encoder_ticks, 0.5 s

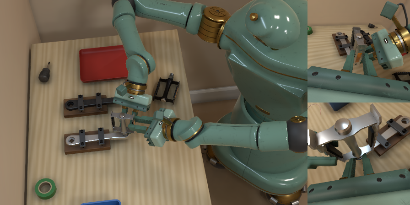R joints 132 71 -102 127 85 -67 64, 612 -263 844, 66 21 -72, 32 -95 2, 18. L joints 138 0 -117 82 14 8 99, 609 -225 903, 19 -91 -38, -98 -21 0, 22. Torso joints 83. Camera 1229 377 2216, -44 -37 -81, -62 78 -2
3548,2857,885,3498,3014,1286,2778,18,3619,2046,717,2982,2208,2138,3173,22,83

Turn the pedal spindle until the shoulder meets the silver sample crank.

3635,2571,764,3475,3103,812,3664,11,3525,1956,702,2638,2047,2601,3001,21,84
